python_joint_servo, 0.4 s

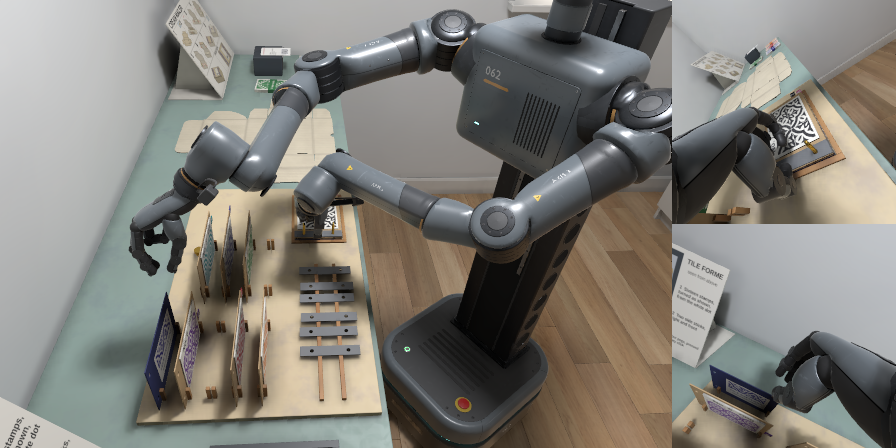R joints 69 40 -63 69 43 -66 89, 790 -168 219, 17 23 -96, 83 -56 1, 14, tips 17 32 123, 25 62 125, 6 62 125, -13 40 66. L joints 60 -1 -69 71 81 -60 -44, 408 -261 46, -3 -2 -100, 41 91 -3, 13, tips 17 -26 108, 26 -67 109, 6 -43 75, -13 -40 67. Torso joints 637. Base. Camera 924 459 814, -48 -59 -65, -80 60 3
right.servo_j([1.198, 0.700, -1.108, 1.212, 0.747, -1.149, 1.545])
right.gripper.move(0.014)
right.move_thumb(0.017, 0.032, 0.123)
right.move_index(0.025, 0.062, 0.125)
right.move_middle(0.006, 0.062, 0.125)
right.move_ring(-0.013, 0.040, 0.066)
left.servo_j([1.043, -0.011, -1.201, 1.238, 1.422, -1.039, -0.761])
left.gripper.move(0.013)
left.move_thumb(0.017, -0.026, 0.108)
left.move_index(0.026, -0.067, 0.109)
left.move_middle(0.006, -0.043, 0.075)
left.move_ring(-0.013, -0.040, 0.067)
torso.move(0.637)
base.move(0.000, 0.000, 0.000)

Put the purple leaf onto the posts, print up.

right.servo_j([1.199, 0.699, -1.108, 1.210, 0.747, -1.149, 1.545])
right.move_index(0.024, 0.062, 0.125)
left.servo_j([1.046, 0.118, -1.146, 1.366, 1.446, -1.110, -0.752])
left.move_index(0.025, -0.067, 0.109)
left.move_middle(0.006, -0.043, 0.074)
left.move_ring(-0.013, -0.040, 0.066)
base.move(0.000, 0.000, 0.001)
